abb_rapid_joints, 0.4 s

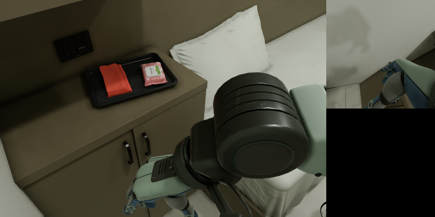R joints 0 -33 4 119 0 57 4, 557 -28 1113, 0 0 -100, 100 0 0, 68, tips 13 -10 103, 14 89 104, 4 52 93, -11 53 96, -22 66 91. Camera 506 140 1481, 15 -73 -67, -99 -15 -5
MoveAbsJ [0.4,-33.0,4.2,119.3,-0.1,56.7,3.9], vmax, fine, tool0;
g_MoveTo 68.4;
Set_thumb [12.6,-10.3,103.3];
Set_index [14.3,89.0,104.0];
Set_middle [3.6,52.4,92.6];
Set_ring [-10.5,53.2,96.1];
Set_little [-21.6,65.6,91.4];

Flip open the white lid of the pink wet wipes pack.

g_MoveTo 60.6;
Set_thumb [12.5,-10.3,103.3];
Set_index [13.8,89.0,104.3];
Set_middle [4.7,36.0,63.9];
Set_ring [-8.7,33.4,59.0];
Set_little [-18.1,32.0,50.8];
